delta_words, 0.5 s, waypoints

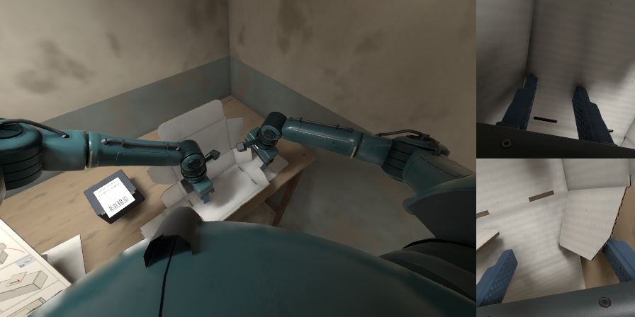R 57 550 449, -20 95 24, -59 -31 74, 92. L -122 576 308, 0 100 1, 62 1 -78, 40. Base. Camera 591, 0 78 63, 100 0 0

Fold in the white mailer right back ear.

R left 21 up 5 near 52 tipnear 6 tipright 5 close 35 L left 1 down 12 near 1 tipaway 0 open 1 B500500500
